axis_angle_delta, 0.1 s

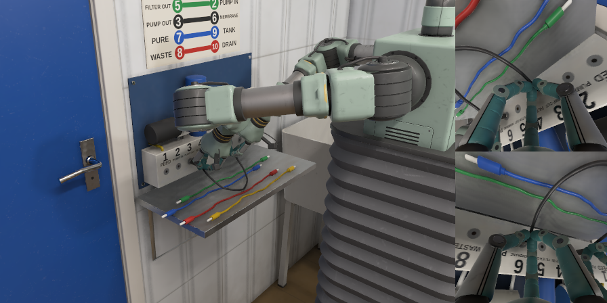R 593 -3 89, 60 9 -80, 10 98 19, 0, tips 0 -11 147, 7 3 146, -3 4 143. L 593 139 85, 56 -6 -82, 23 97 8, 0, tips 0 11 146, 3 -5 143, -7 -3 144. Base. Camera -231 987 628, 60 -70 -39, -76 -65 -1

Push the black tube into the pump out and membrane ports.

right position: 1.5 -0.3 0.2; rotation: 0.00 -1.00 -0.10 1.6; gripper: 1.2; thumb: 0.0 2.0 -1.2; index: -2.2 -1.3 -1.7; middle: 1.6 -1.2 -1.3
left position: 1.5 0.2 0.2; rotation: -0.13 -0.99 -0.01 1.6; gripper: 0.9; thumb: 0.0 -1.8 -1.1; index: -1.6 1.3 -1.4; middle: 2.0 1.0 -1.5
base: 0.0 0.0 0.0
